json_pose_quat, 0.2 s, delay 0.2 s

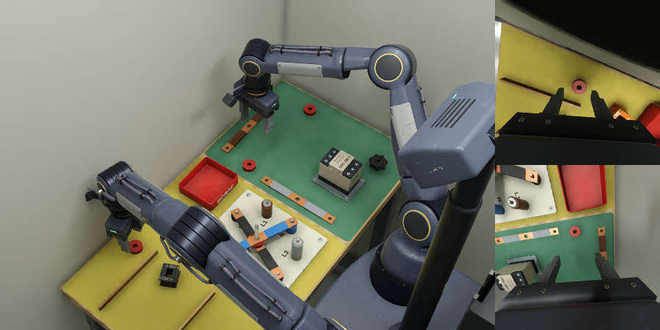R 568 -223 146, 0 0 -100, 100 -6 0, 67. L 624 188 56, 0 0 -100, 31 -95 0, 52. Base. Camera -159 708 1458, 39 -48 -78, -78 -63 -1
{"right": {"position": [0.568, -0.223, 0.146], "rotation": [0.002, -0.728, -0.686, 0.000], "gripper": 0.067}, "left": {"position": [0.624, 0.188, 0.056], "rotation": [0.001, -0.988, -0.158, -0.001], "gripper": 0.052}, "base": [0.000, 0.000, 0.000]}

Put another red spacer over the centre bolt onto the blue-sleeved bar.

{"right": {"position": [0.624, -0.288, 0.107], "rotation": [0.000, -0.694, -0.720, 0.001]}}
